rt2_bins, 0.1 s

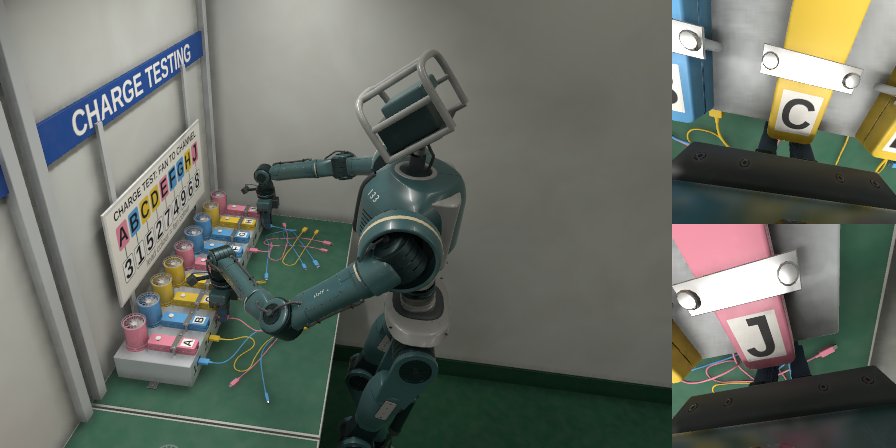R 506 -465 41, -8 2 -100, 2 -100 -2, 15. L 510 53 45, 2 0 -100, 1 -100 0, 15. Base. Camera 111 1105 1068, 8 -84 -53, -99 -13 6

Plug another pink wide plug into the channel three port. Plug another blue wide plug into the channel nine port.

0 126 129 129 129 126 128 255 128 128 128 128 128 128 255 128 128 128
